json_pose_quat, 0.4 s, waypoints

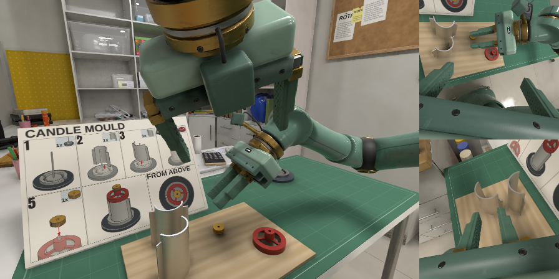R 492 67 902, 21 74 -64, 96 -28 0, 28. L 385 130 1053, 35 -52 -77, -51 -80 31, 110. Camera 213 289 1105, 78 -58 -24, -59 -80 0
{"right": {"position": [0.492, 0.067, 0.902], "rotation": [0.257, -0.724, -0.544, -0.338], "gripper": 0.028}, "left": {"position": [0.385, 0.130, 1.053], "rotation": [0.227, 0.916, -0.219, 0.247], "gripper": 0.110}}

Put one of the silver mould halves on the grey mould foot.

{"right": {"position": [0.489, 0.141, 0.902], "rotation": [0.253, -0.717, -0.554, -0.340], "gripper": 0.032}}
